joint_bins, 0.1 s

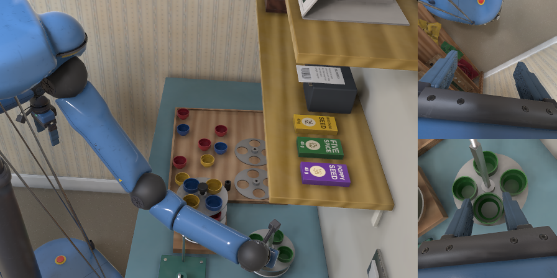R joints 75 36 52 42 -92 85, 366 -700 935, 62 24 -74, 35 -94 0, 49. L joints -5 -43 139 0 -95 5, 181 207 906, 1 0 -100, 0 100 0, 94. Torso joints 761. Base. Camera -373 -1149 2085, 55 52 -65, 71 -70 5

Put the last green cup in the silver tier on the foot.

128 128 127 128 129 127 113 128 128 128 128 128 128 255 128 128 128 128
